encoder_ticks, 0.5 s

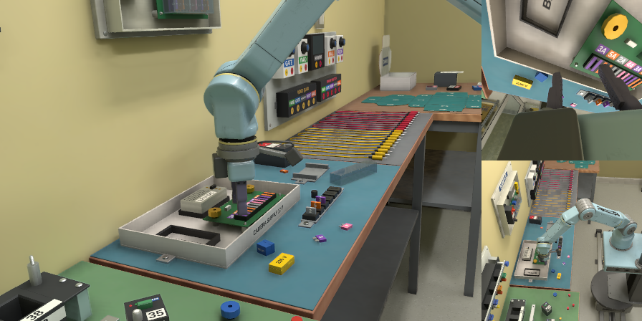R joints -30 48 -9 91 -3 48 -33, 578 231 60, 0 0 -100, 60 -80 0, 51. Torso joints 522. Base. Camera 230 855 342, 47 -84 -27, -88 -47 -6
1712,2596,1950,3087,2016,2592,1672,51,522,0,0,2048

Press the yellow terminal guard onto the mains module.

1586,2580,1874,3156,2121,2553,1924,51,521,0,0,2048
